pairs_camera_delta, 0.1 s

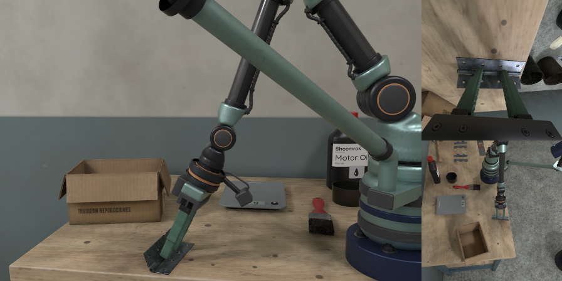R -74 200 711, -41 89 19, -27 8 -96, 35. Camera 340, -1 -98 -17

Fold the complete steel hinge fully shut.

position x=+8 y=+9 z=-2 rotation rx=-0.2 ry=+0.6 rz=-1.0 grip=+1
